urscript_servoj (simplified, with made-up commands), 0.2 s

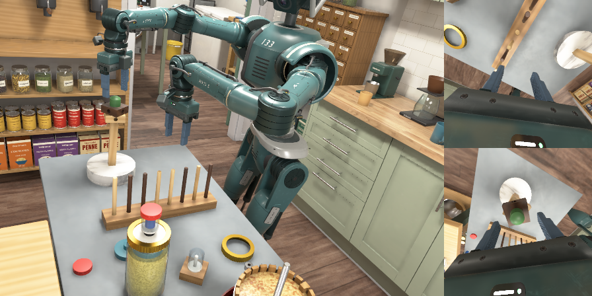R joints 100 -4 -100 40 -75 91 -95, 580 9 1106, -2 0 -100, -65 -76 1, 78. L joints 83 51 -83 114 87 -93 -86, 416 198 1043, -1 0 -100, 52 -86 0, 56. Torso joints 483. Base. Camera 637 1122 1518, -33 -82 -46, -94 29 16
right: servoj([1.7427, -0.0769, -1.7514, 0.7065, -1.3016, 1.5881, -1.6632])
right: rq_move(74)
left: servoj([1.4436, 0.8823, -1.4420, 1.9813, 1.5151, -1.6316, -1.5044])
left: rq_move(124)
set_torso([0.483])
set_base([0.000, 0.000, 0.0000])

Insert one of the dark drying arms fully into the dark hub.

right: servoj([1.7437, -0.0729, -1.7510, 0.7136, -1.3024, 1.5852, -1.6616])
left: servoj([1.4445, 0.8795, -1.4424, 1.9784, 1.5163, -1.6330, -1.5048])
set_base([0.000, 0.000, 0.0001])
